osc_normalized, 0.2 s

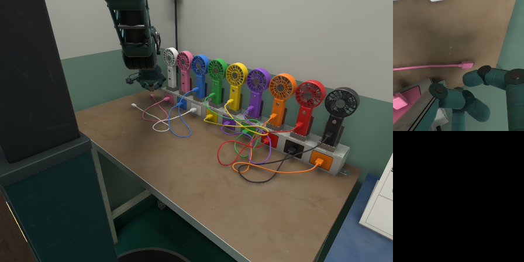R 436 405 46, 32 40 -86, 54 67 51, 24, tips 0 30 107, 13 8 137, -13 8 137. Base. Camera -181 -419 439, 64 58 -50, 68 -73 1

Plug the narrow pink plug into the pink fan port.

[0.047, 0.050, -0.093, 0.000, 0.001, 0.023, 0.68, 0.000, -0.007, -0.005, 0.000, 0.000, 0.000, 0.000, 0.000, 0.000, 0.000, 0.000, 0.000]
